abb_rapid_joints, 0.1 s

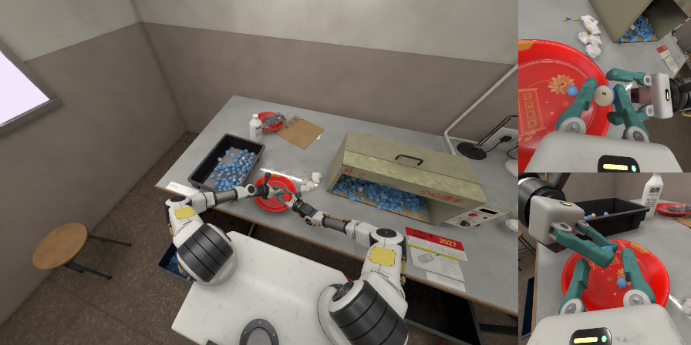R joints 35 110 48 84 74 33 -19, 491 66 871, 46 87 -15, 87 -42 24, 46. L joints 71 117 60 99 -62 11 -47, 504 87 875, 55 -71 -44, -66 -70 30, 22. Torso joints 782. Camera 13 26 1676, 57 21 -80, 34 -94 0
T_ROB_R: MoveAbsJ [34.6,110.4,48.3,83.8,74.2,32.6,-18.5], vmax, fine, tool0;
T_ROB_R: g_MoveTo 46.0;
T_ROB_L: MoveAbsJ [71.1,116.9,60.4,98.8,-61.9,10.9,-46.8], vmax, fine, tool0;
T_ROB_L: g_MoveTo 22.0;
Set_torso [781.9];

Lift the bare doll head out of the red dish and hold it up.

T_ROB_R: MoveAbsJ [31.8,110.0,49.2,82.1,74.6,31.2,-16.1], vmax, fine, tool0;
T_ROB_L: g_MoveTo 0.0;
